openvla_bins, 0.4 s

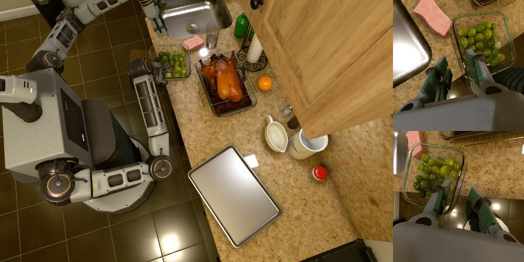R -155 -261 1173, 29 -6 96, 7 100 5, 42. L -181 -523 1266, 34 62 70, 5 74 -68, 42. Camera 1134, 3 -34 -94

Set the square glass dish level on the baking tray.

127 126 131 128 127 130 96 129 127 130 127 125 126 97
